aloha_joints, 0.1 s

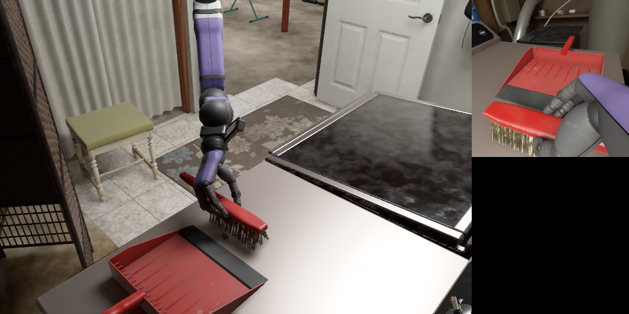R joints -13 23 95 14 -65 49, 658 140 54, 40 55 -73, 80 -60 -1, 31, tips 15 22 122, 21 68 123, 4 68 123, -13 63 119, -27 67 108. Torso joints 565. Base. Camera 1339 221 669, -82 -8 -57, -9 100 0
[-0.221, 0.408, 1.662, 0.242, -1.126, 0.863, 0.34, 0.015, 0.022, 0.122, 0.021, 0.068, 0.123, 0.004, 0.068, 0.123, -0.013, 0.063, 0.119, -0.027, 0.067, 0.108, 0.565, 0.000, 0.000, 0.000]

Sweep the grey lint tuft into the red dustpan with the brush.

[-0.148, 0.455, 1.582, 0.088, -1.099, 0.968, 0.18, 0.016, 0.038, 0.118, 0.020, 0.058, 0.121, 0.004, 0.062, 0.121, -0.013, 0.062, 0.119, -0.027, 0.067, 0.108, 0.565, 0.000, 0.000, 0.000]
